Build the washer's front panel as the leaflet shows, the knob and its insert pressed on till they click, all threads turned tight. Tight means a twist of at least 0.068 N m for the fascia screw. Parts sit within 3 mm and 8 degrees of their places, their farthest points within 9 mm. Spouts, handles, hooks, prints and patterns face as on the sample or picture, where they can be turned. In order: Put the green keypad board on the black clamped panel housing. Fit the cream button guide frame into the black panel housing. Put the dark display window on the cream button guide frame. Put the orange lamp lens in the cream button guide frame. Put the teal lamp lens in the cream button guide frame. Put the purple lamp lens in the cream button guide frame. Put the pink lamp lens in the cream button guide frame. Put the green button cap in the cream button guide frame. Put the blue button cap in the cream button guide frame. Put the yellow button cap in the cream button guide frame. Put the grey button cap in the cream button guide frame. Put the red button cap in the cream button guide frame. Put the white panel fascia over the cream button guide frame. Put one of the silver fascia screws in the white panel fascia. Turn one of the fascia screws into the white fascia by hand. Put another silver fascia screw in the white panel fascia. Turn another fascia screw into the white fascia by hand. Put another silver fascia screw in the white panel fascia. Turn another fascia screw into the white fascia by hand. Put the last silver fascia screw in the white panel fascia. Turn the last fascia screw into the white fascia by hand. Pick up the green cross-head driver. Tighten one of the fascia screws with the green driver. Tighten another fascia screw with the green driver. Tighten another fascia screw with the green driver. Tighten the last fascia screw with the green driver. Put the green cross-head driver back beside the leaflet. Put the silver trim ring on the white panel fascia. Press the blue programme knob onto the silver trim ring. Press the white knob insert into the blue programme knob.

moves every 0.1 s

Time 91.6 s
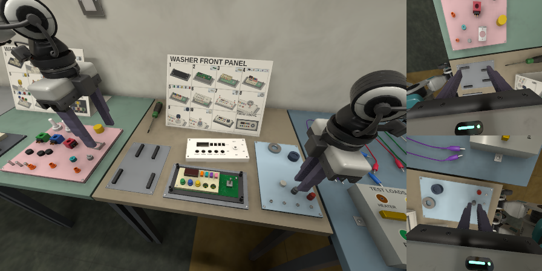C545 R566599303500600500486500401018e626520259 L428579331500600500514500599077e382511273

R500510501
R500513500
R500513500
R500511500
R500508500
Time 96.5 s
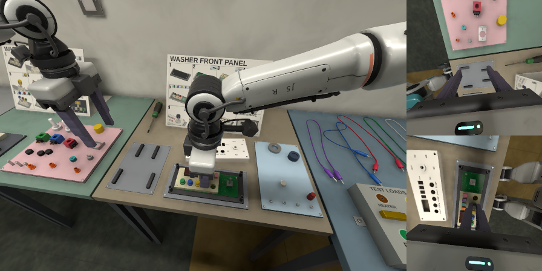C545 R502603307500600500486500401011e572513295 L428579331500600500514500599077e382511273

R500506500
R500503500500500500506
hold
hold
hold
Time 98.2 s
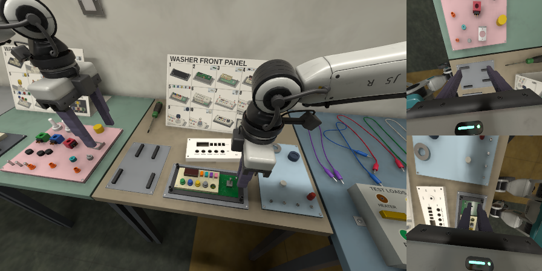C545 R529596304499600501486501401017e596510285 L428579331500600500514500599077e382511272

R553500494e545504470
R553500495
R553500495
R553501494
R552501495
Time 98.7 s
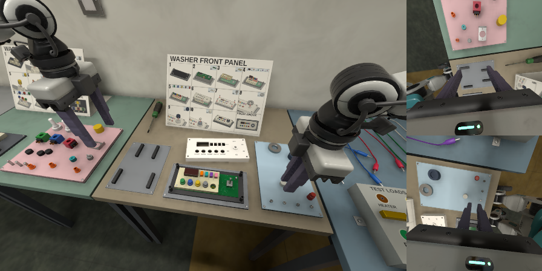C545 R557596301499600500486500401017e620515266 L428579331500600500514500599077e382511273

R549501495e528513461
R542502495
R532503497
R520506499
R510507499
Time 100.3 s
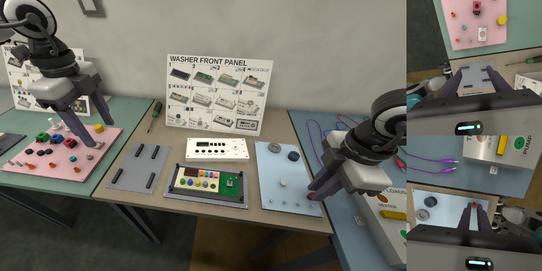C545 R575605299500600500486500401017e631524250 L428579331500600500514500599077e382511273

R500505500
hold
hold
R500500500500500500492
hold
hold
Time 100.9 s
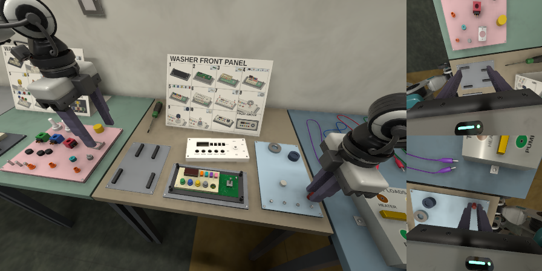C545 R575606299500600500486500401012e631525251 L428579331500600500514500599077e382511273

hold
hold
R500500500500500500497
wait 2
R500493500
R499483500
R492471500e497486501
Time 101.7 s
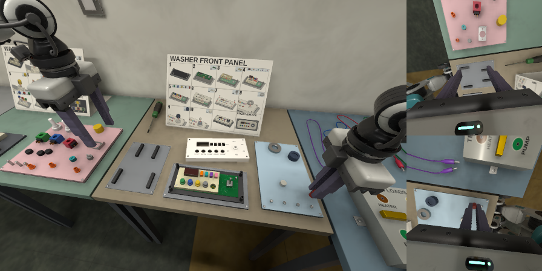C545 R575601299500600500486500401011e631524250 L428579331500600500514500599077e382511273

R482465501
R465473504
R452486505
R446495505
R445499506e462481541
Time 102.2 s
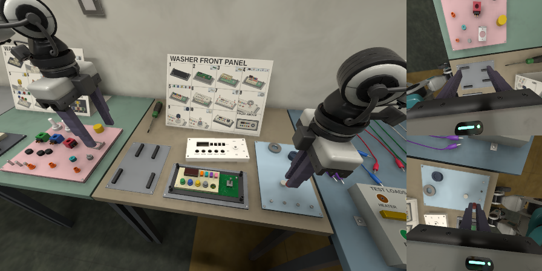C545 R555591301501600500486500401011e620513265 L428579331500600500514500599077e382511273

R445500506e458484539
R445500506e456487535
R444500506
R445501506
R446503506
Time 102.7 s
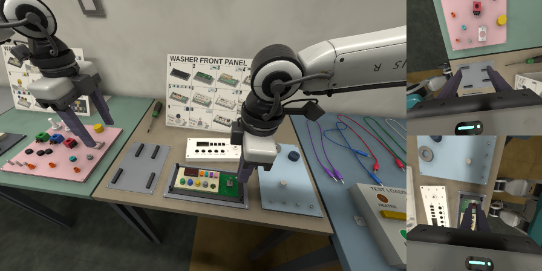C545 R522592304501600500486500401011e595506284 L428579331500600500514500599077e382511273

R450506505
R461513504
R475520503e475506511
R489519502
R497513501
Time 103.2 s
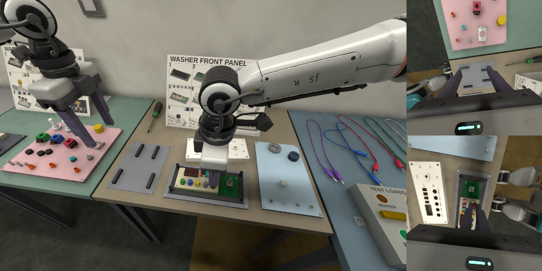C545 R507600306500600500486500401011e577509293 L428579331500600500514500599077e382511273

R500506500
hold
hold
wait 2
R500501500
R500503500
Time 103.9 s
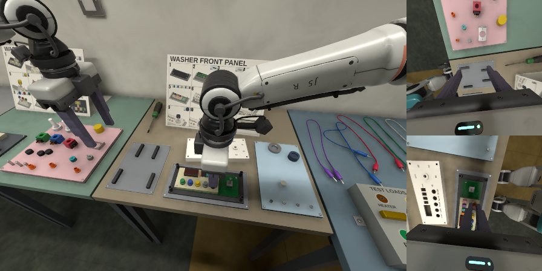C545 R507601306500600500486500401011e578510293 L428579331500600500514500599077e382511273

R500505500
R500505500
R500505500
R500505500
R500505500
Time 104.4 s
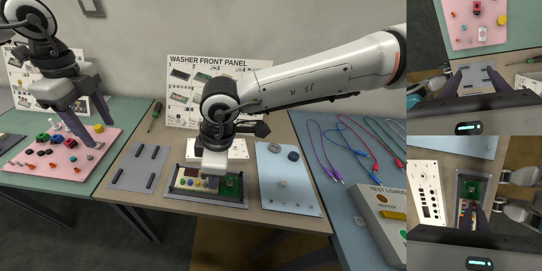C545 R507603306500600500486500401011e577511294 L428579331500600500514500599077e382511273

R500505500
R500503500500500500506
hold
hold
hold
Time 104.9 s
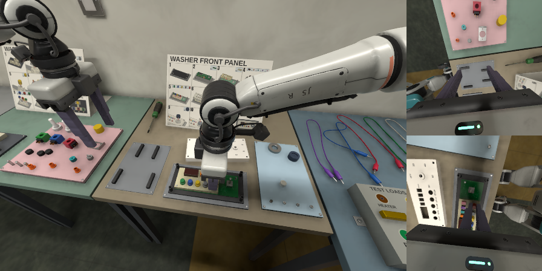C545 R507605306500600500486500401015e577512294 L428579331500600500514500599077e382511273

hold
hold
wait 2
R500493500 L507500501501500500531
R502485500 L516500502501499500500
R514476501 L530500504
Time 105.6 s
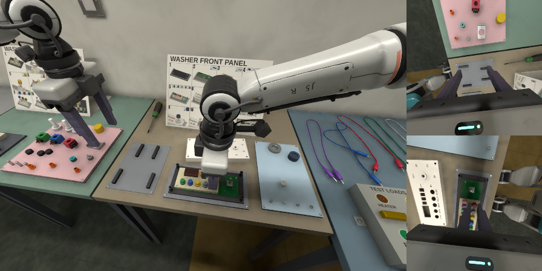C545 R507603306500600500486500401017e578511293 L430579332500600501514499599077e383511274

R527473502 L542500506500498500500e526489522
R540477502 L549500507500498500500e532488524
R549484502 L552500508500498500500e535490525
R553487502 L553500508500498499500e537493525
R554488502 L553499507500498499500e539494522
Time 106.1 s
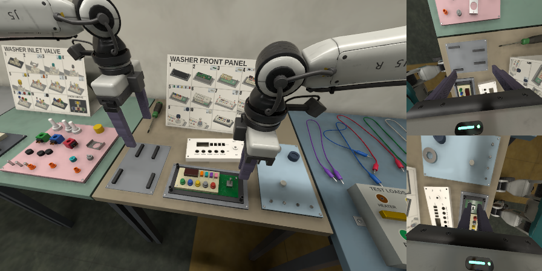C545 R529590307499600500486500401017e599507282 L457580336500600500510500599108e401505287

R554490502 L552500507500497500500
R554489502 L553500508
R554489503e534506467 L553500508501498499500
R553489503e530507467 L553500507501498499500
R552489502500501499500e527510468 L552499507501498499500
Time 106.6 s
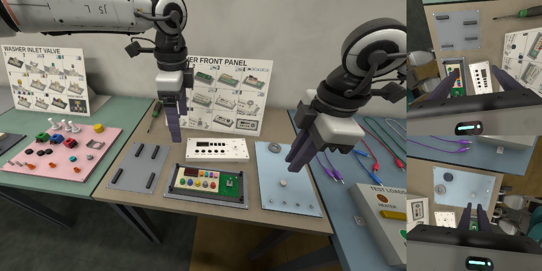C545 R559584308499600500486500401017e620511264 L486579340500600500506500600108e425505297

R550490502e523511470 L552502508500498500500
R543491503e517509475 L551508508500497500500
R535493502 L547516507
R523495501 L535529506501499499500
R513497501 L522539504501499499500
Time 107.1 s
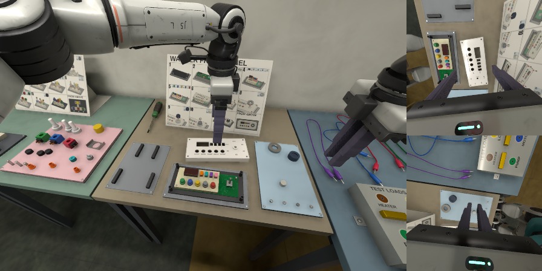C545 R580580309499600500485500401017e629516252 L512586343499600499502501600108e451512300

R506499501 L511539502
L504533501
L501523501
L500513501
L500506500
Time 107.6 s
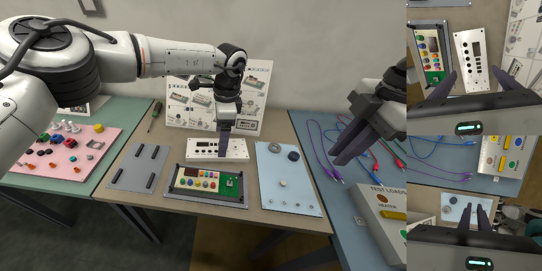C545 R582579309500600500485500401017e629517251 L515602344500600500501500600108e454520302

hold
L499500500
hold
hold
hold
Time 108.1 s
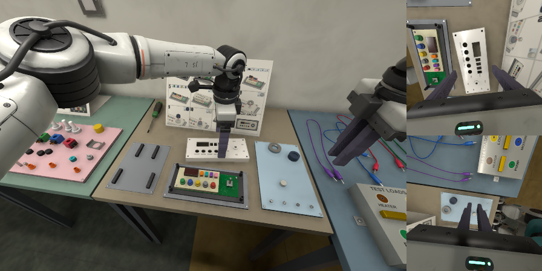C545 R581580309500600500485500401017e629517251 L515602344500600500501500600108e454521302

L500506500
L500512500
L500515500500499500500
L500515501
L500514500
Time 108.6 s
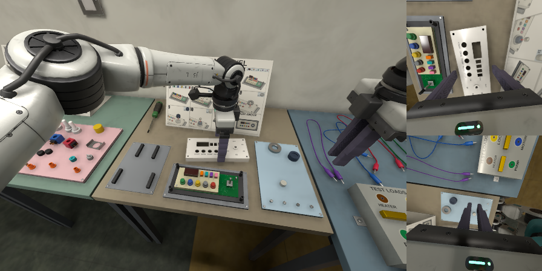C545 R581579309500600500485500401017e629517251 L515609344500600500500500600108e454524303

L500510500
L501505500
hold
L500500500
L500500500500500500460
L500500500500500500460
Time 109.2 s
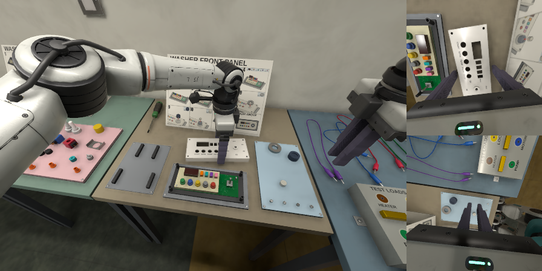C545 R581579309500600500485500401017e629517251 L515611344500600500501500600108e454525303

L500500500500500500460
L500501500500500500460
L500501500500500500490
L500501500500500500490
L500501500500500500490
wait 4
L500495500
L500487499
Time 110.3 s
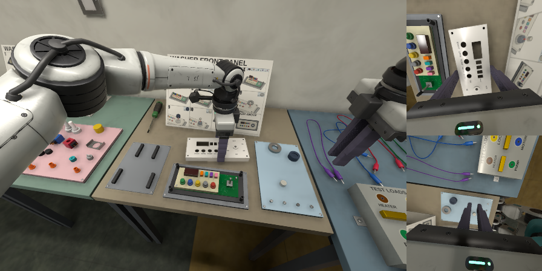C545 R581580309500600500485500401017e629517251 L515609344500600500501500600093e454525303

L499474497e497481497
L497465491
L494466479500502500500
L490474467500505500500
L487485459500506500500
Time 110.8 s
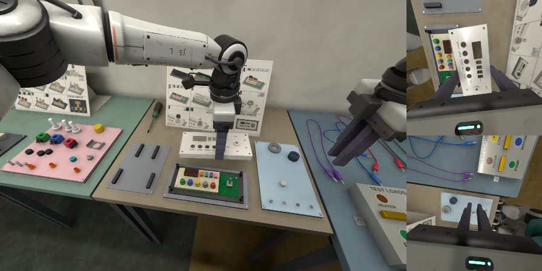C545 R581580309500600500485500401017e629517251 L512594333500600501505499600093e447512301

L487495455499506500500
L488502455499506501500
L488506459499506501500
L491512469e490495497
L494516481e496501500
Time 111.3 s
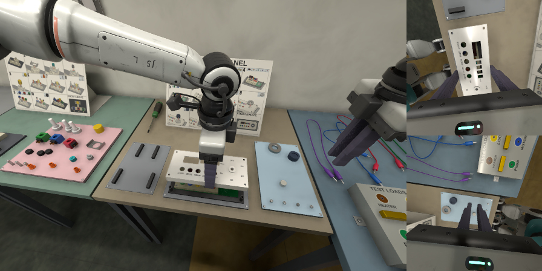C545 R582579309500600500485500401017e629517251 L506597312500600501514499599093e436505299

L498514491e500502501
L500510497
L500505500
hold
L500500500
L500500500
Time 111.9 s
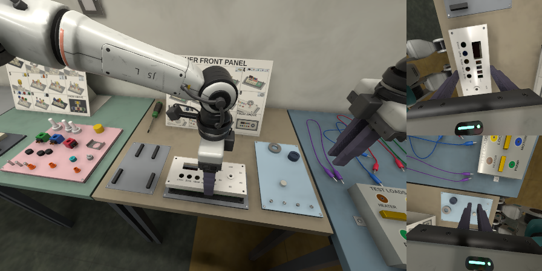C545 R581580309500600500485500401017e629517251 L505601311500600500514500599093e437506299

hold
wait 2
L500500499
L500501498
L501503498
L501504498
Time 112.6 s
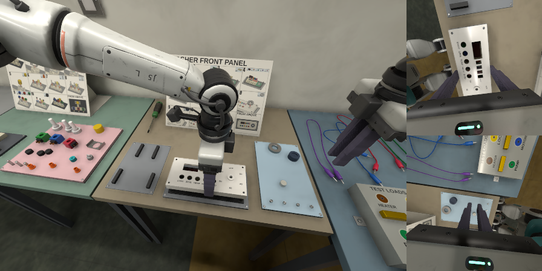C545 R581580309500600500485500401017e629517251 L506602310500600500514500599093e437507299

L500504499
L500504500
L500505500
L500505500
L500505500
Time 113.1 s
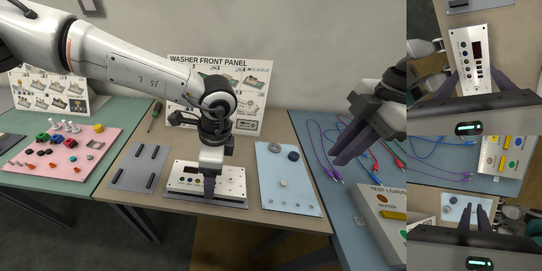C545 R581580309500600500485500401017e629517251 L506605310500600500514500599093e437508300

L500505500
L500504500
L500504500
L500503500
hold
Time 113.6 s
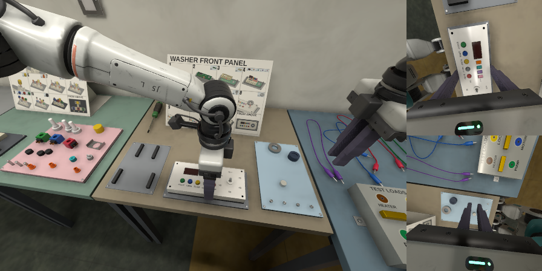C545 R581580309500600500485500401017e629517251 L506607310500600500514500599093e438509300

hold
R496499498500495500500 L500500500500500500510
R491499496500488500500 L500499500500500500508
R483500494500478500500 L500493500
R477501492500470500500 L499484500
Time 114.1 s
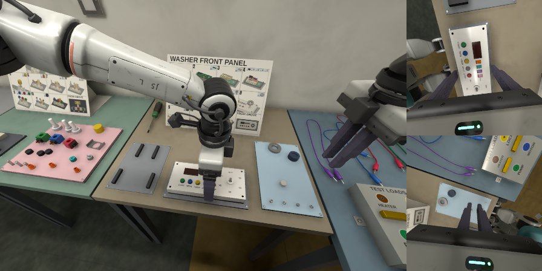C545 R576579307500600500509500400017e628516252 L506605310500600500514500599103e437509300

R472500490500465500500e493493510 L492474502
R471500488500462500500e491492512 L483468504
R470499488500462500500e491493513 L469473509
R470500489500462500500e491495514 L457482512
R472503489499462500500e489496515 L450488513
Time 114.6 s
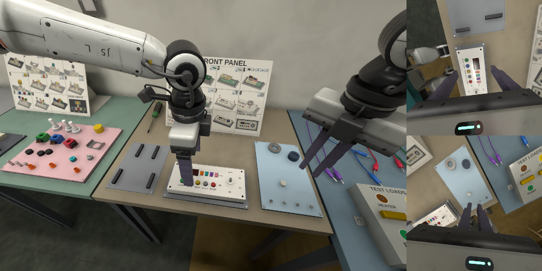C545 R562580302500600501567500426017e624513259 L493592314500600500514499599101e423503295

R474506490499462500500e489496515 L449490514
R477511491500462501500 L449491514
R480519493500465501500 L450490514
R483531494500477500500 L450490513
R486540495500490500500 L450490514e468503480
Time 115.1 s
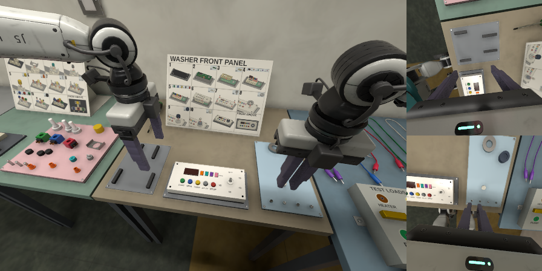C545 R549591297500600500598500481017e619515268 L463586322501600500514500599101e400505286

R491540496 L450490514e471503479
R496534498 L450490514e473506480
R499523500 L451490513e476507481
R500513500 L453491513e480507483
R501506500 L461493511e485506487
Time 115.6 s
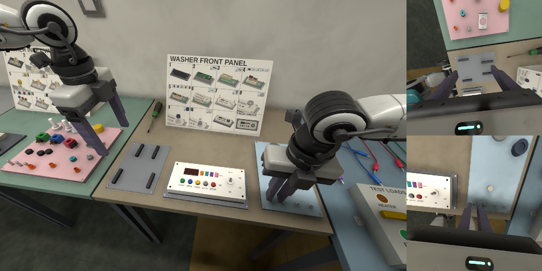C545 R547605296500600500598500482017e617520273 L436581329501600500514500599101e385508275

L470494509e490504491
L479496506500501501500
L487497503
L494499501
hold
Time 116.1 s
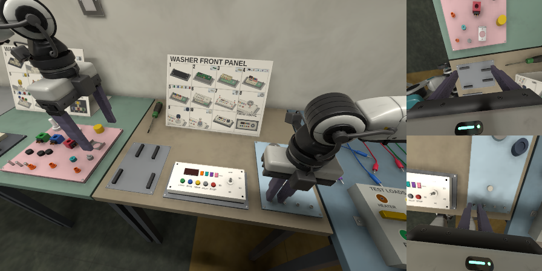C545 R547605296500600500598500482017e617521273 L428579331500600500515500599101e382510272

hold
hold
R500506500
R500512499
R500513499
R500511500
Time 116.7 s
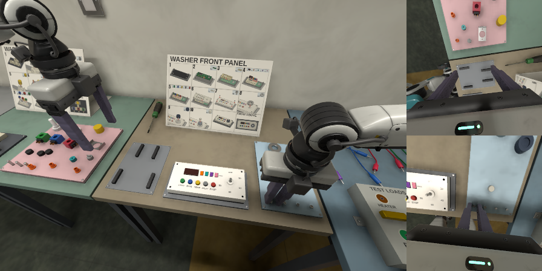C545 R547609296500600500598500482017e617523273 L428580331500600500515500599101e382510272

R500506500
R500502500
hold
R500500500500500500483
hold
hold
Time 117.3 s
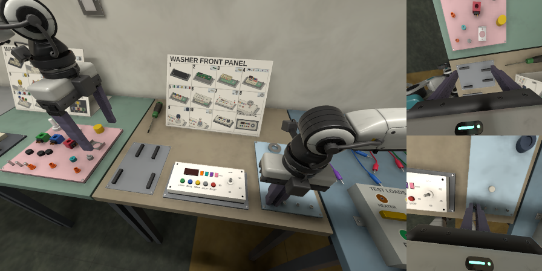C545 R547610296500600500598500482008e617524274 L428580331500600500515500599101e382510272

hold
R500501500
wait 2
R500493500
R498483500
R493470501e496483499
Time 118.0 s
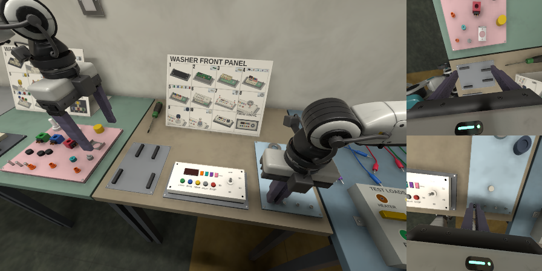C545 R547607296500600501598500482008e617522273 L428580331500600500515500599101e382510272

R485462502500497500500e488478504
R470469505500484500500e475481517
R456483507499471500500
R448493508499467500500
R445498508500468500500
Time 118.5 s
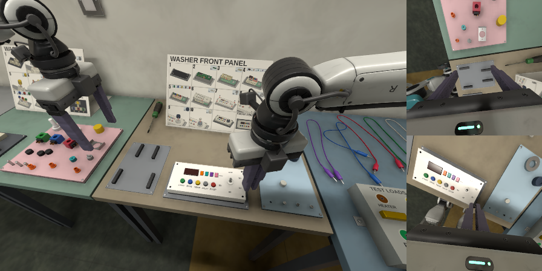C545 R526594299501600499597500523008e601514284 L428580331500600500515500599101e382510272

R444500509501469501500e449500527
R444501509501469501500e449502522
R445501509501469501500e449505518
R445501509501469501500e449507514
R447501509500468501500e451508510
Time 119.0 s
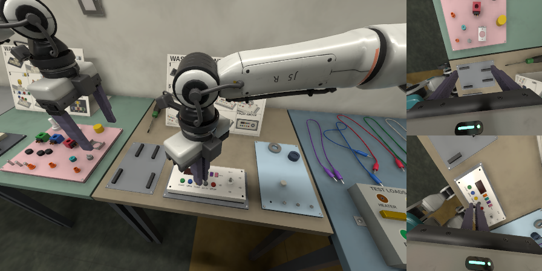C545 R499594304501600500572500569008e572516296 L428579331500600500515500599101e382510272

R450503509500469501500
R460508508501477501500
R473513506502487501500
R486514504501494501500
R496512502
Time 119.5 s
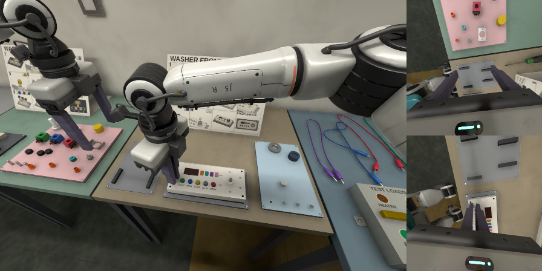C545 R480598307500600500543500590008e554521298 L428579331500600500515500599101e382510272

R500507500
hold
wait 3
R499500500
R498501498
R496502496
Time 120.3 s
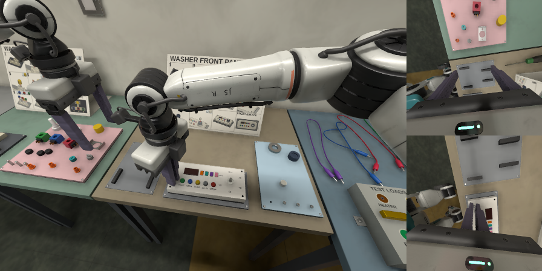C545 R480600306500600500543500590008e554522298 L428579331500600500515500599101e382510272

R496502496
R496502497
R496502497
R497503497
R499504499
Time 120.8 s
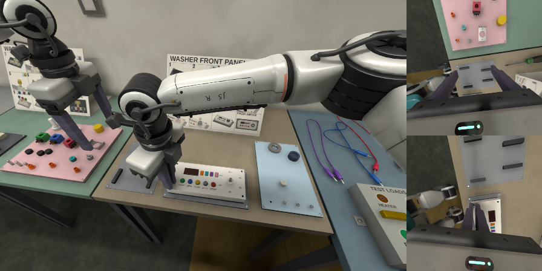C545 R477601305500600500543500590008e552523298 L428579331500600500515500599101e382510272

R500505500
R500505500
R500504500
hold
R500501500
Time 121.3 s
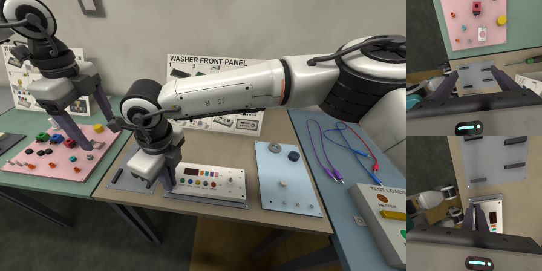C545 R477604304500600500543500590008e551524298 L428579331500600500515500599101e382510272

hold
hold
R500500500500522500500
R500500500500545500500
R500500500500552500500
R500500501500553500500e498491498
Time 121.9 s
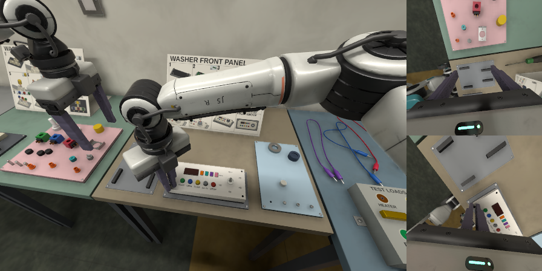C545 R477604304500600500582500557008e551523298 L428579331500600500515500599101e382510272

R501500501500553500500
R501500501500553500500
R501500501500553500500
R501500501500553500500e497489497
R501500501500553500500
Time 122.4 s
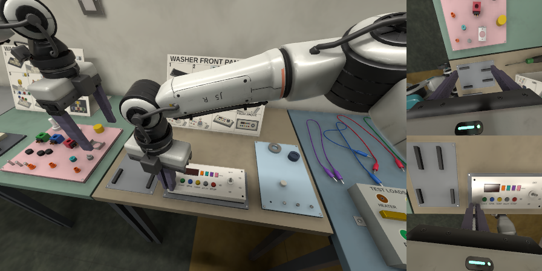C545 R477604304500600500592500462008e550518297 L428579331500600500515500599101e382510272

R502501501500553500500
R502501501500553500500
R502501501500553499500
R502501501500553499500e494488495
R502501500500553499500
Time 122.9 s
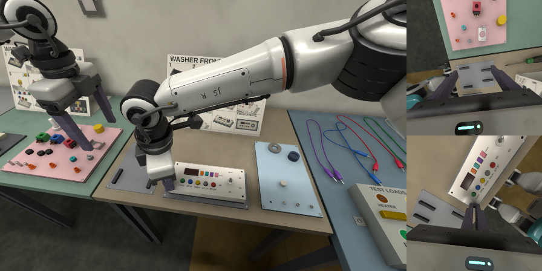C545 R477604304499600500518500402008e548513295 L428580331500600500515500599101e382510272

R502501500500553499500
R502501500500553499500
R502501500500553499500
R502501499500553499500e492485492
R502501499500553500500
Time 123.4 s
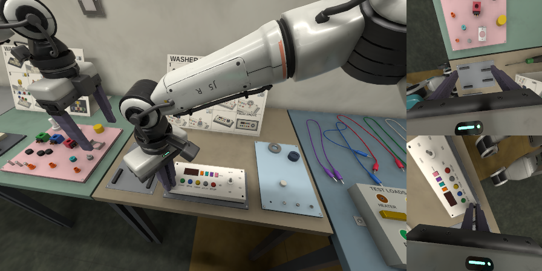C545 R477604305499600500427500432008e545506292 L428579331500600500515500599101e382510272

R502501499500553500500 L500500500
R502501499499553499500
R502501499499553499500
R501501499500553500500e495494495
R501501499500553499500e499500499
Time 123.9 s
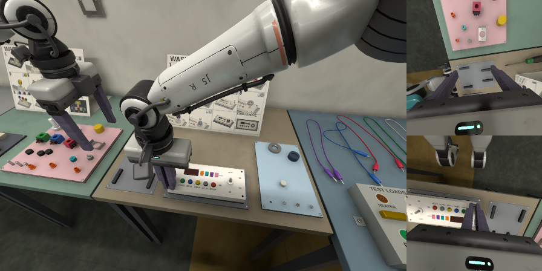C545 R477604305499600501403499524008e541500288 L428579331500600500515500599101e382510272

R501501499499553500500e501503502
R501501499499553500500e500500500
R501501499500553500500
R500501499500549499510e493493494
R500501499500531499506
